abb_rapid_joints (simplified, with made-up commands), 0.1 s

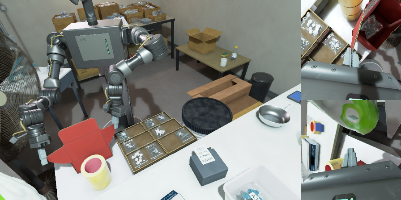R joints 49 3 -8 66 -42 -67 -96, 781 -160 957, 63 19 -75, -37 -78 -51, 0. L joints 99 23 -114 104 -56 -17 -45, 584 135 951, 37 -14 -92, -54 -84 -9, 2. Torso joints 772. Base. Camera 1217 359 1618, -78 -3 -62, 3 100 -8
T_ROB_R: MoveAbsJ [48.8,3.0,-7.5,65.6,-41.9,-66.9,-95.5], v10, fine, tool0;
T_ROB_R: g_MoveTo 0.0;
T_ROB_L: MoveAbsJ [99.4,23.4,-114.4,104.3,-55.7,-16.6,-45.5], v10, fine, tool0;
T_ROB_L: g_MoveTo 2.2;
Set_torso [771.8];
Set_base [0.0,0.0,0.0];

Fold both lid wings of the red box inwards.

T_ROB_R: MoveAbsJ [45.1,1.2,-3.2,71.1,-41.5,-70.7,-92.5], v300, fine, tool0;
T_ROB_R: g_MoveTo 0.5;
T_ROB_L: MoveAbsJ [98.7,19.6,-113.0,104.2,-60.3,-18.4,-30.0], v200, fine, tool0;
T_ROB_L: g_MoveTo 0.3;
Set_torso [773.4];
Set_base [-0.1,0.0,0.0];
